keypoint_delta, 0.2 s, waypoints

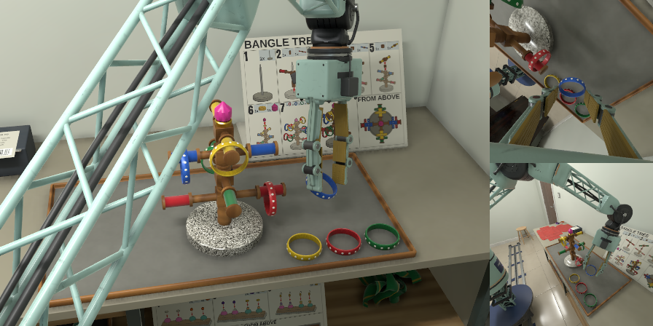R 179 725 993, 2 92 -39, 71 26 65, 71. Camera 1642, 1 57 82, 100 -1 0

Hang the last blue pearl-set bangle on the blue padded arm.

R507485493489502513460506511
